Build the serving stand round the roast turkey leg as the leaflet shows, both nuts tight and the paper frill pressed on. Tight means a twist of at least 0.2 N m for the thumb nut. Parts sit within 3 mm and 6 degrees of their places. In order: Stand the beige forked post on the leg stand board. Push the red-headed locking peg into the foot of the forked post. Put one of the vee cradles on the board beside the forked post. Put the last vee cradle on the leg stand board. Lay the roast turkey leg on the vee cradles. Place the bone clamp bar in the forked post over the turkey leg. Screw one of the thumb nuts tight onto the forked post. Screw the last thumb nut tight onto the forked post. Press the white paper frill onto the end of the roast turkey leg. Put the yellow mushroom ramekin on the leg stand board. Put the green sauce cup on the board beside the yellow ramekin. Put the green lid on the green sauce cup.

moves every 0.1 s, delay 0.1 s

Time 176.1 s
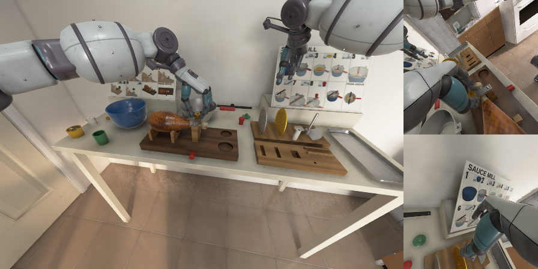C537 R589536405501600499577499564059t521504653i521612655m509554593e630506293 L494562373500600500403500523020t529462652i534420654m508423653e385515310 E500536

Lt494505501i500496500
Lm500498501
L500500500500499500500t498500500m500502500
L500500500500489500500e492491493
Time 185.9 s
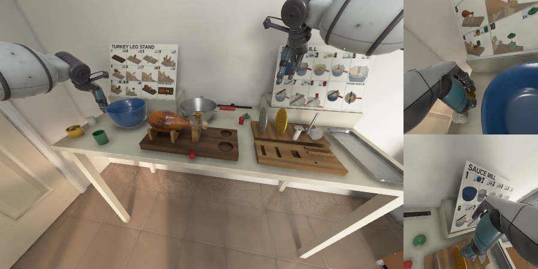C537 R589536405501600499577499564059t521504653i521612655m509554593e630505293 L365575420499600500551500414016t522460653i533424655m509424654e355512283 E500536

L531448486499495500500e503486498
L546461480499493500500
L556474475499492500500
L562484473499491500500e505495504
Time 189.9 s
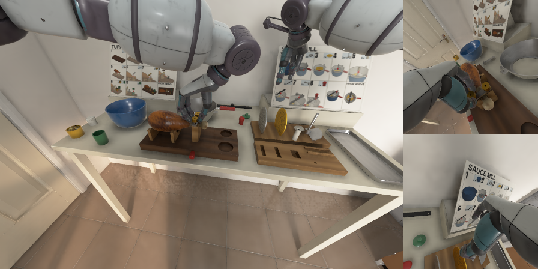C537 R589536405501600499577499564059t521504653i521612655m509554593e630505293 L493560360496600504595505468015t522460653i533424655m509424654e416483312 E500536

hold
L500501500
hold
hold
L500500500500508500500
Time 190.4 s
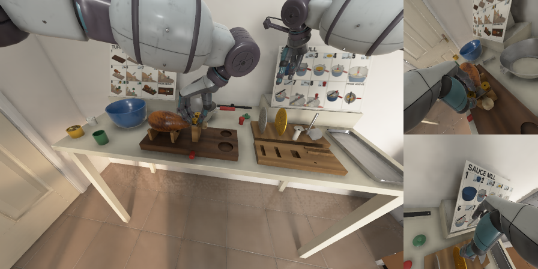C537 R589536405501600499577499564059t521504653i521612655m509554593e630505293 L493560360496600504595505468015t522460653i533424655m509424654e416484312 E500536

L501500499500518500500e487496494
L500500499500534500500
L499500498500548500500e455499483
L498501498500556500500t499491498e437515482
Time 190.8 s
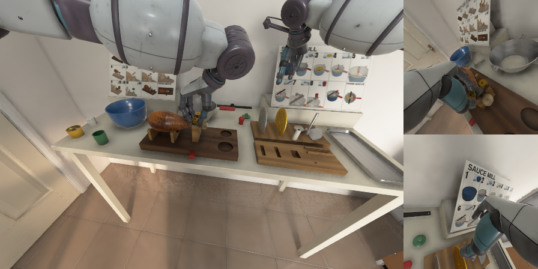C537 R589536405501600499577499564059t521504653i521612655m509554593e629505293 L493560360497600504579505439015t522460652i533424655m509424654e411483310 E500536

L497500498501558499500e430530481
L496501499501558499500
L496501499501558499500e431534472
L497500499500553499500e443530473
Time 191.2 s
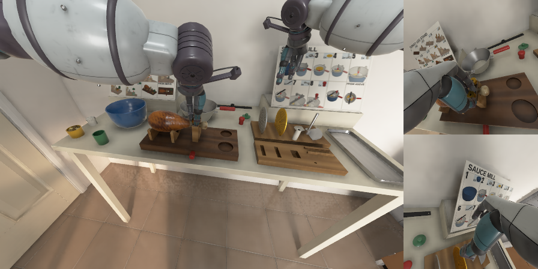C537 R589536405501600499577499564059t521504653i521612655m509554593e630505293 L493561359499600505512506401015t522459653i534424655m509424654e387491303 E500536

L497500500500548498500
L498500501500544498500e465525481
L498500502500541498500
L498500502499538498500
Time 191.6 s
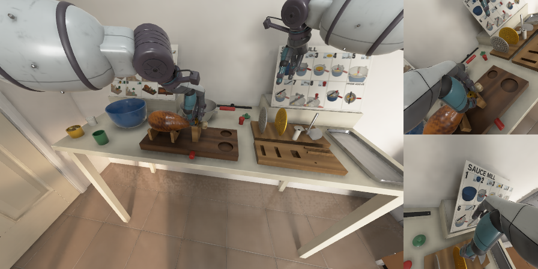C537 R589536405501600499577499564059t521504653i521612655m509554593e630505293 L492560359502600505449505414015t522460653i534424655m509424654e369502294 E500536

L498500502499536498500
L498500502499536498500e495523503
L499500502500536499500
L499500502499536499500
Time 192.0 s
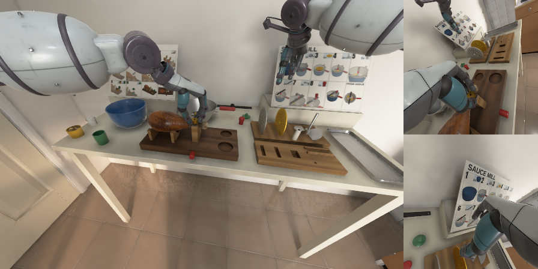C537 R589536405501600499577499564059t521504653i521612655m509554593e630506293 L491561360505600502414505450015t522460653i534424655m509424654e364511293 E500536

L500500502499539500500
L499500502499541500500e521524523
L500500502499545500500
L501500502499550501500e541516533
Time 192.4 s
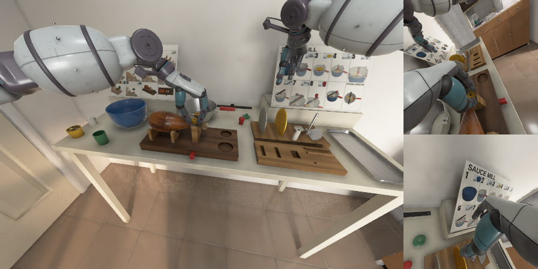C537 R589536405502600499577499564059t522504653i521612655m509554593e630505293 L491561360505600500400505502015t522460653i534424655m509424654e369521300 E500536

L502501502499556501500
L502500502499558501500e561506538
L503500502499558502500e563495533
L503500502499558502500e563489528
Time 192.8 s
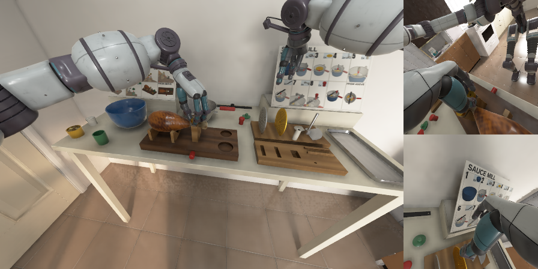C537 R589536405502600499577499564059t521504653i521612655m509554593e630506293 L491561361504600497429506570015t522460653i534424655m509424654e387527313 E500536

L503500501500556503500e560487523
L503500501500548503500e549474514
Re500499500 L503500500500541503500e541448504
L501500499500536502500e537434497
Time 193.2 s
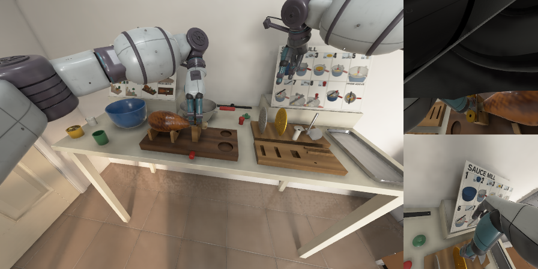C537 R589536405501600499577499564059t521504653i521612655m509554593e630505293 L492561361501600495492505600015t522459653i534424655m509424654e408521321 E500537

L500499499501531502500e533438493
L500500499501524502500t500495499i500504499m500503500e526454492
L500499500500515502500t500499500i500501500m500501500e518472494
L500499500500508501500t500500499i500499500m500499500
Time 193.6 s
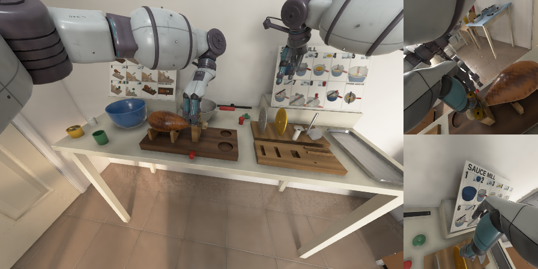C537 R589536405501600499577499564059t521504653i521612655m509554593e630506293 L492560361498600496532505595016t522460653i534424655m509424654e420499320 E500536

Lt499500500
L499500500t499500500i500499500m500499500
Lt500501500i500498500m500498500
Lt500503500i500496500m500496500
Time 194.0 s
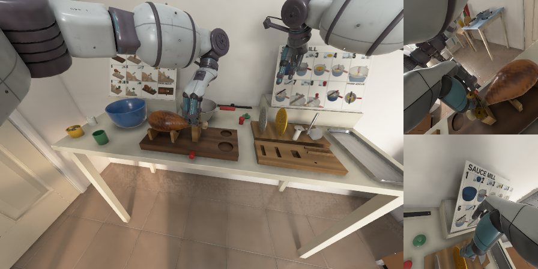C537 R589535405501600499577499564059t521504653i521612655m509554593e630506293 L492560361497600496535505593019t522462653i534422655m509423654e423496319 E500536

Lt500508500i500493500m500491500
Lm500493500
Lt500504500m500497500
L500499500500496500500e499496498
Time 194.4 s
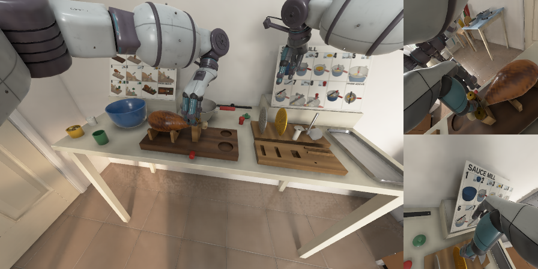C537 R589535405501600499577499564059t521504653i521612655m509554593e630506293 L492560361497600496535505593033t521469653i534415655m509415654e423496319 E500536

L500494501501478501500e490494495
L499490501502459502500e479492492
L497490501502448501500e463500491
L497494499501446501500e449517491
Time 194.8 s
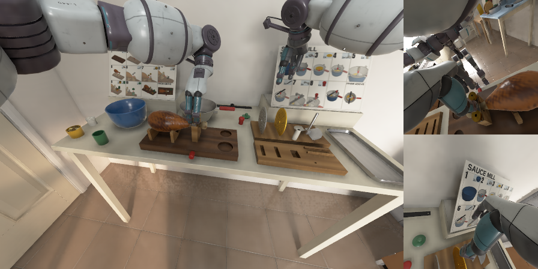C537 R589536405501600499577499564059t521504653i521612655m509554593e630505293 L492558361496600497500503600033t521469653i534415655m509415654e419494317 E500536

L497498499501446500500e439531490
L498499499502447500500e438534487
L498499499502447499500
L499498497502446499500e444499470
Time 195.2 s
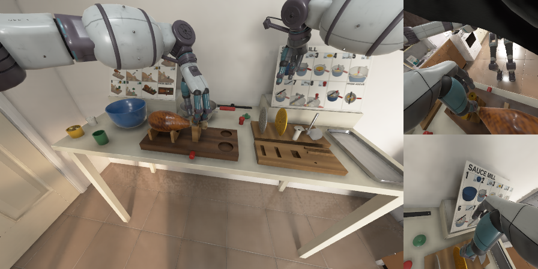C537 R589536405501600499577499564059t521504653i521612655m509554593e630506293 L492557361495600497433499574033t521469653i534415655m509415654e399502313 E500536

L499498497502446499500
L500498497502447499500e458476463
L500499498502450498500
L501499498503452499500e478461464
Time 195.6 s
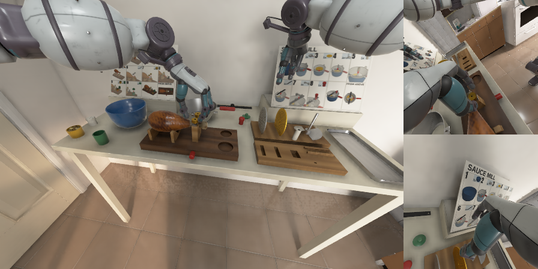C537 R589536405501600499577499564059t521504653i521612655m509554593e630506293 L491557360496600497400496509033t521469653i534415655m509415654e381498302 E500536

L501499498503458499500e490457468
L501498498502465499500e501452471
L501499498502469499500
L501500499502470500500e509464481
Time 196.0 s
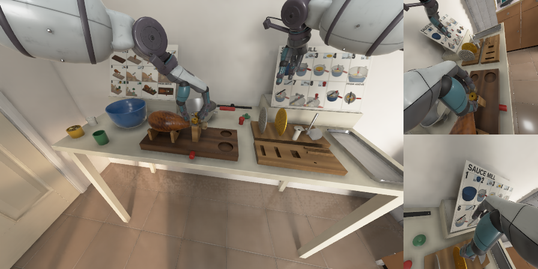C537 R589536405501600499577499564059t521504653i521612655m509554593e630506293 L492557360498600497410497456033t521469653i534415655m509415654e376482290 E500536

L501500498502470500500e504482489
L500500499501470500500e502494496
L500500500501470500500e503498500
L501500500501468500500e505503506
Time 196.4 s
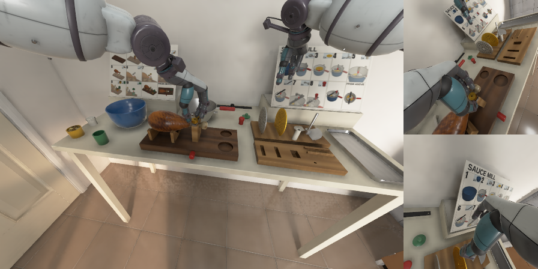C537 R589536405501600499577499564059t521504653i521612655m509554593e630506293 L492557359499600498436497423033t521469653i534415655m509415654e379472285 E500536

L502500499502464501500e507510514
L502500500502460501500e510518523
L502500501502455501500e517527533
L502501501501450501500e526536542
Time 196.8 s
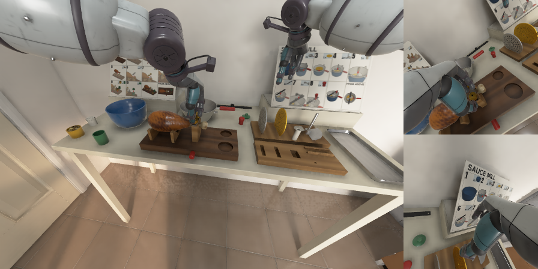C537 R589536405501600499577499564059t521504653i521612655m509554593e630506293 L492557359500600499482499402033t521469653i534415655m509415654e381476290 E500536

L502501501501447501500e535540546
L502501501501447501500
L502503501500447502500e553500528
L502504501500448502500t500498500i500503500m500501500e555488520
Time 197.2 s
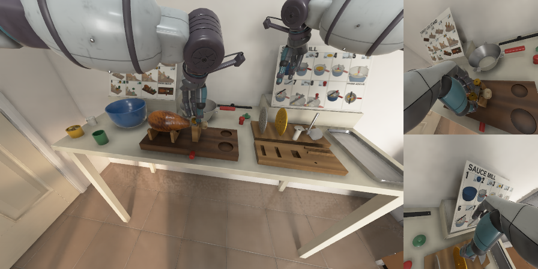C537 R589536405502600499577499564059t522504653i521612655m509554593e630505293 L493557359502600500551499414033t521469653i534415655m509415654e392489304 E500537

L501507501500458502500t500495500i500506500m500505500e545492515
L500508501500470502500t500495500i500506500m500508500e531498511
L499507501499482502500t500496500i500506500m500505500
L499503500499490501500t500496500i500505500m500499500
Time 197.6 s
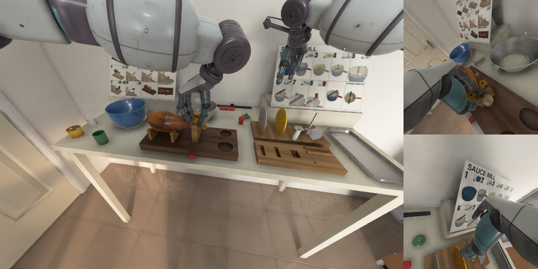C537 R589536405501600499577499564059t521504653i521612655m509554593e630506293 L493560360501600501588499452023t522464653i534421655m509421654e408486311 E500536

L500501500500498501500m500498500
L501500499500507501500t500496500
L501500499500527500500t500499499i499503499m500502499e479499492
L500500498500546500500t500496499i499505499m500504499
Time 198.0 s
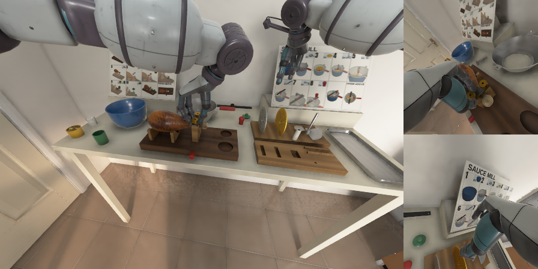C537 R589536405501600499577499564059t521504653i521612655m509554593e630506293 L493560360500600500587500450019t522461653i534424655m509420654e410487312 E500536

L498500497501557500500e445507479
L498499497501560499500t500494498i499504498
L498499497500559499500t500493498i499505498m500503499e437520474
L498500498500556499500t500491498m500504499
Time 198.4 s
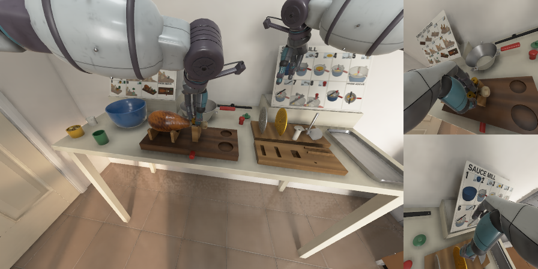C537 R589535405501600499577499564059t521504653i521612655m509554593e630506293 L493560360499600500528500404017t522461653i534425655m509422654e393489305 E500536

L498499499501552499500i499506498m500505498e451525477
L497499500500548498500t500490497i499507498
L497499500500545498500t500489497i499508498m499506498e467526484
L498499501500542498500
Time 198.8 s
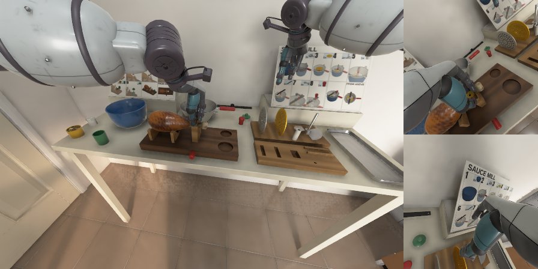C537 R589536405501600499577499564059t521504653i521612655m509554593e630506293 L492561359498600500459499409016t522460653i534425655m509422654e374499297 E500536

L498499501500540498500e484522494
L499499501499539498500
L498499501499539499500
L499499501499539499500
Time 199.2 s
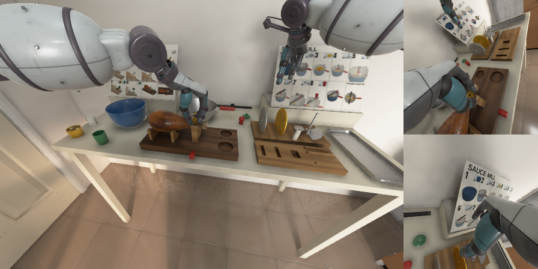C537 R589536405501600499577499564059t521504653i521612655m509554593e630506293 L492561359499600501417500444015t522460653i534427654m508422654e367508295 E500536

L499499501500539499500e509524514
L499499502499542499500
L499499502499545500500
L500500502499549501500e534520529
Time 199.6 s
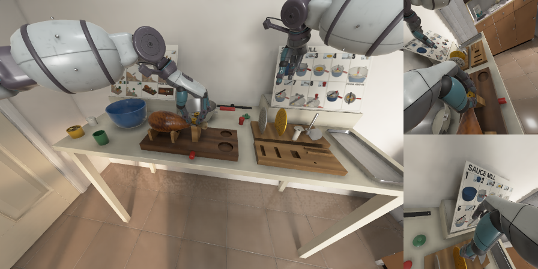C537 R589536406501600499577499564059t521504653i521612655m509554593e630506293 L491561360500600501400500497014t522460653i534427654m508422654e370518300 E500536

L501500503500554501500
L501499503500559501500e554508535
L502500502499560501500
L502500502499560502500e561498530
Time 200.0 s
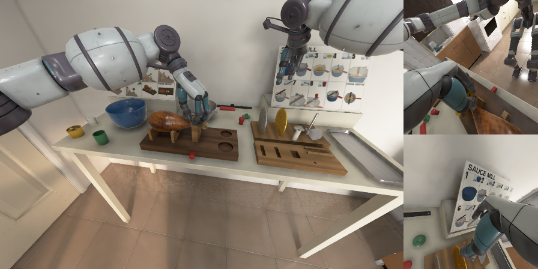C537 R589536405502600499577499564059t521504653i521612655m509554593e630506293 L491561360501600502425500566014t522459653i534427654m508422654e385525312 E500536

L503500502500560502500e559492525
L503499502500557502500t498490497m500507498e554475518
Re500500500 L503500500500551502500e543453507
L502499500501545502500e537433498
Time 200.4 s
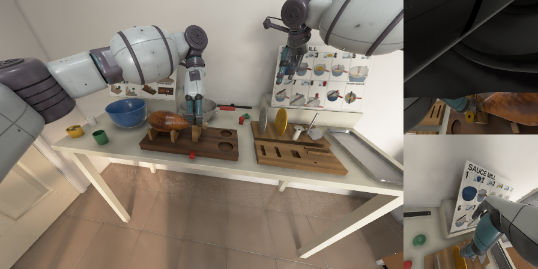C537 R589536405501600499577499564059t521504653i521612655m509554593e630506293 L492561361502600500495500600014t522459653i534427654m508422654e406523321 E500536

L501499499501534502500t500495499i499503500m500504499e529438493
L500498500501520502500t501500500i500499500m500500499e518462494
L499498500500509502500m500499500
L499500500500503501500t500500499i500499500m500499500
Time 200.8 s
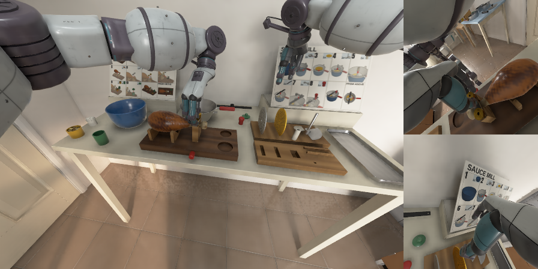C537 R589536405501600499577499564059t521504653i521612655m509554593e629506293 L492561361501600500534499594016t523461653i534427655m508422654e417502320 E500536

L500499500i500499500m500499500
Lt500501500i500498500m500498500
Lt499505500i500494499m500495499
Lt499509501i500489500m500493500
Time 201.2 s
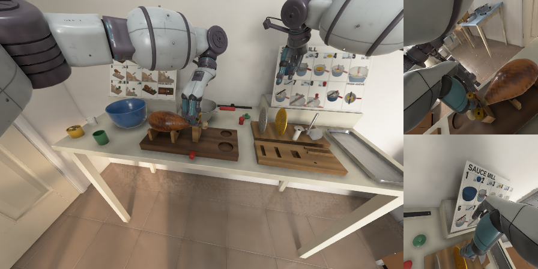C537 R589536405501600499577499564059t521504653i521612655m509554593e630506293 L492560361500600500536500593019t523462653i534425655m508420654e418501320 E500536

Li500491500m501495500
Lt499503500m501499500
L499498501500488500500e495498498
L499493501500467500500m500501500e483494493
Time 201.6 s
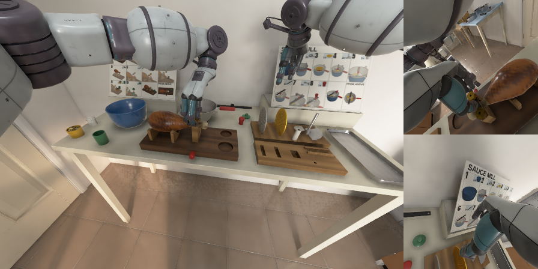C537 R589536405501600499577499564059t521504653i521612655m509554593e630506293 L492560361500600500535500594034t521469653i534415654m509414654e418501320 E500536

L498491501500449500500e470493489
L497492500500442499500e457496485
L497496499500441498500e445515485
L497497499500441498500e439523482
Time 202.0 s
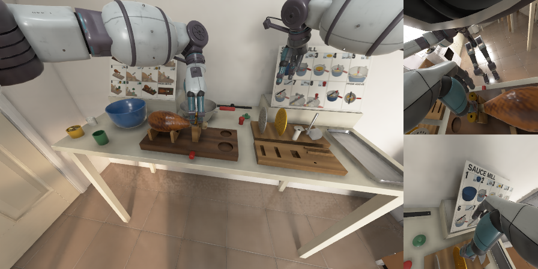C537 R589536405501600499577499564059t521504653i521612655m509554593e630506293 L492558361498600501469498595033t521469653i534415654m509415654e408499316 E500536

L498500499499441498500
L499499499500441498500e444495467
L500499497500443497500e449483462
L500498496501445497500e457474460
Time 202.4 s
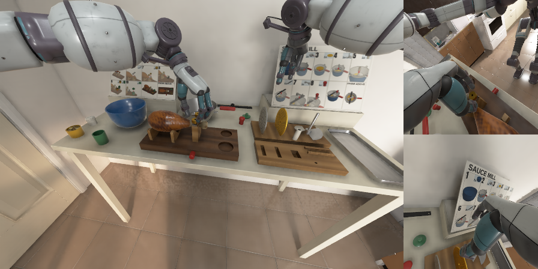C537 R589536405501600499577499564059t522504653i521612655m509554593e630505293 L491557360498600500410498543033t521469653i534415654m509415654e387502307 E500537

L500499497501448497500e469467462
L500499498501453498500
L501499499501458498500e495454468
L501500499501462498500
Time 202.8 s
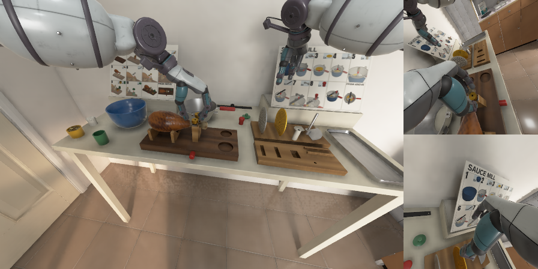C537 R589536405501600499577499564059t521504653i521612655m509554593e630506293 L491557360499600500403499475033t521469653i534415654m509415654e375489293 E500536

L501500499501466499500e511455476
L501500498500470500500e507473486
L501500498500471500500e503489494
L500501500501471500500e502496499
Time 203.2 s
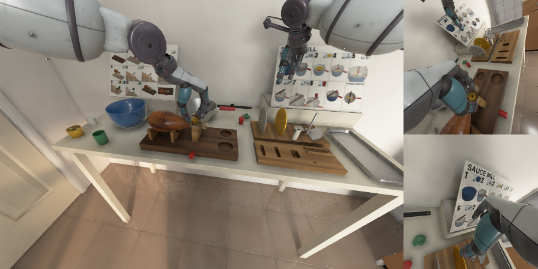C537 R589536405501600499577499564059t521504653i521612655m509554593e630506293 L492557359500600499424499435033t521469653i534415654m509415654e377473285 E500536

L501501501501469500500e506496502
L502500500501467500500e509499507
L502500499501465500500e511505513
L502500500501459501500e515514523
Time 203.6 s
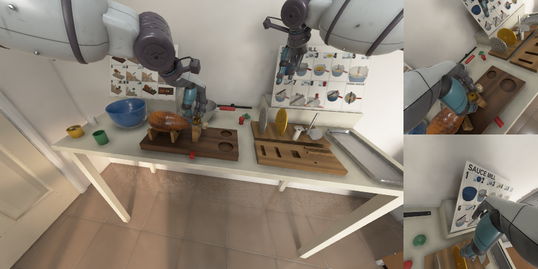C537 R589536405501600499577499564059t521504653i521612655m509554593e630506293 L492557359501600500459500409033t521469653i534415654m509415654e379472285 E500536

L502501501500452501500e523523535
L502501502500447501500e531533544
L502501503500445501500e538537547
L502503502500444501500
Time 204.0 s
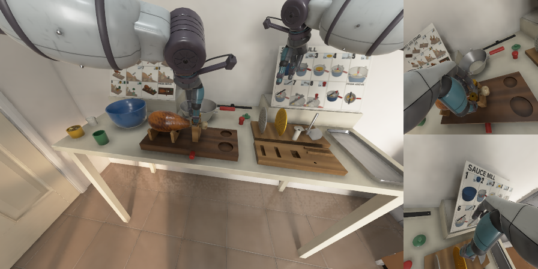C537 R589536405502600499577499564059t522504653i521612655m509554593e630505293 L493557359502600500523500403033t521469653i534415654m509415654e386481297 E500536

L502505502499443502500t500501500i500499500e558500529
L501506501499450503500t500497500i500503500m500503500e553491519
L501508500500463503500t500494500i500507500m500507500e539496514
L499508501500477502500t500491500i500510500m500509500e524500509
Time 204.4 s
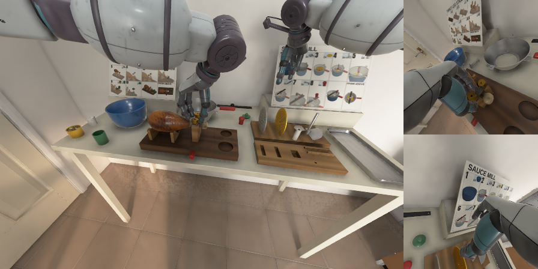C537 R589536405501600499577499564059t521504653i521612655m509554593e629505293 L493559360502600500582499442031t521468653i534416654m509417654e405485309 E500536

L499505501500486501500t500497500i500504500m500505500
Lt500497500i500504500m500499500
L500500499500502501500t501499500i499500500m500501500
L500500499500519501500t501494498i499503499m500504498
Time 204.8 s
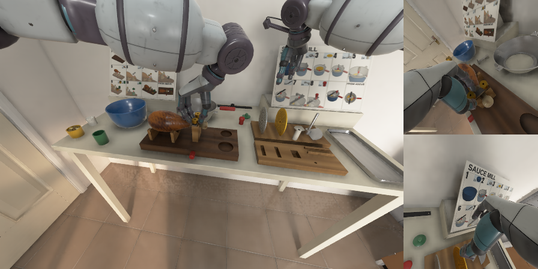C537 R589536405501600499577499564059t522504653i521612655m509554593e630506293 L493560360501600501590500457020t521463653i534423655m509422654e411486311 E500536

L500500498500540500500t501493498e468501488
L499500498500554500500t500495499m500503499
L498500497500559500500t499495498i500503499e441512478
L498500498500559499500t499494498m500503499e439519476
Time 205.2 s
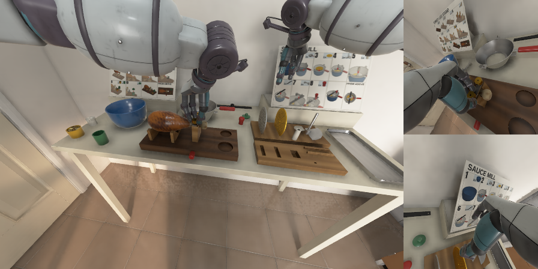C537 R589536405501600499577499564059t521504653i521612655m509554593e630506293 L493561360499600500554501416017t522461653i533424654m509424654e401486308 E500536

L499499498500557499500t499493498i499504499m500504499
L498499499501554498500t499492498i499505498e445529476
L498500499500550498500t499491498i499506498m499505498
L497499500500547498500i499506499e464527483
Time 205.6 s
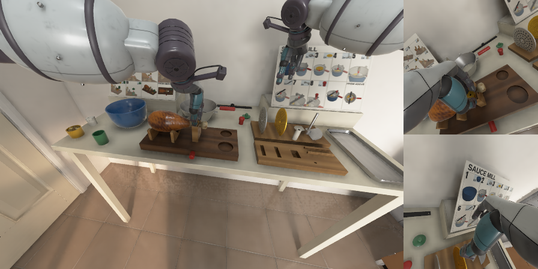C537 R589536405501600499577499564059t521504653i521612655m509554593e630505293 L492561359498600500481500402016t522460652i534424654m509424654e379494299 E500536

L498499500500543498500
L498499501500541498500e479522491
L499500501500539498500
L499499501499539499500e492539506
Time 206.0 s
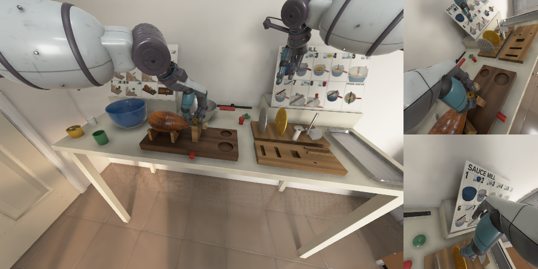C537 R589536405501600499577499564059t521504653i521612655m509554593e630506293 L492561359499600501429500429015t522460652i534424654m508424654e368504295 E500536

L498499501499539499500
L498500501499540499500
L499499501500542500500e515525518
L500500501499545500500
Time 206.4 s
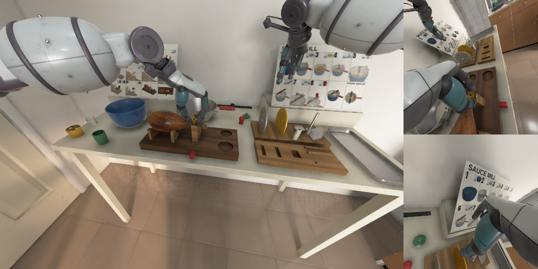C537 R589535405501600499577499564059t521504653i521612655m509554593e630505293 L491560359500600501403500476015t522460652i533424654m508424654e368517298 E500537

L500500502499549500500t498492498e533518528
L500500502499553500500
L501500502500557501500e551509534
L502500502499560501500e557502533
